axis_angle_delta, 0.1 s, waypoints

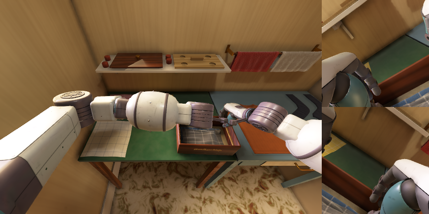R 598 -345 147, 12 0 -99, 99 0 12, 18, tips 22 39 153, 30 77 155, 6 77 155. L 607 -159 149, 12 0 -99, -99 0 -12, 17, tips 21 -39 153, 30 -77 154, 6 -77 155. Base. Head 0 46. Camera 187 0 683, 70 0 -72, 0 -100 0

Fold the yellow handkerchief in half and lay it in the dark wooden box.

right position: 4.0 4.0 1.0; rotation: 0.03 -1.00 -0.02 1.6; gripper: 4.7; thumb: 0.0 -1.5 0.1; index: 0.0 1.6 0.0; middle: 0.0 1.6 0.0
left position: 4.0 3.0 1.0; rotation: 0.03 -1.00 0.00 1.7; gripper: 4.6; thumb: 0.0 1.6 0.0; index: 0.0 -1.5 0.0; middle: 0.0 -1.5 0.0
base: 0.1 0.0 0.0
head: -0.2 0.0
